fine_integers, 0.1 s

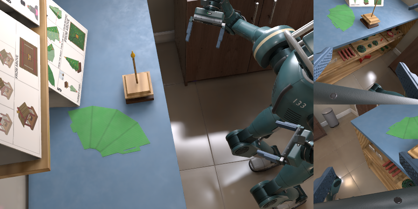R 306 -331 261, 54 68 -50, 78 -62 0, 110. L 291 156 323, 46 -76 -46, -83 -55 7, 110. Base. Camera 788 612 1572, -14 -49 -86, -93 35 -5
30640,-33146,26053,-21618,-10421,-12527,11000,29069,15642,32322,20471,-10536,11909,11000,0,0,0

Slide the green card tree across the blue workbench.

31264,-32614,25892,-21381,-10342,-12452,10000,29185,15237,32170,20195,-10217,10912,11000,5,-24,3
